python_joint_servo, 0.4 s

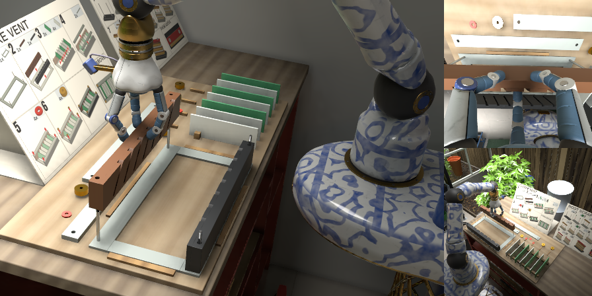R joints -44 35 -33 87 20 67 125, 519 184 154, -6 -1 -100, -47 -88 3, 42, tips 0 -33 146, 27 17 147, -19 10 149. Torso joints 537. Camera 147 1092 707, 19 -84 -51, -96 -28 9
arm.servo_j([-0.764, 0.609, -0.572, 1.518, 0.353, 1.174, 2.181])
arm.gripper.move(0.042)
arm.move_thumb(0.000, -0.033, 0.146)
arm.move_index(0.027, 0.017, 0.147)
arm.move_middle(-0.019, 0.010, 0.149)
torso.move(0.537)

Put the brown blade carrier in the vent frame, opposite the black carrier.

arm.servo_j([-0.763, 0.617, -0.569, 1.529, 0.358, 1.156, 2.178])
arm.gripper.move(0.027)
arm.move_thumb(0.000, -0.031, 0.145)
arm.move_index(0.021, 0.019, 0.145)
arm.move_middle(-0.008, 0.004, 0.143)
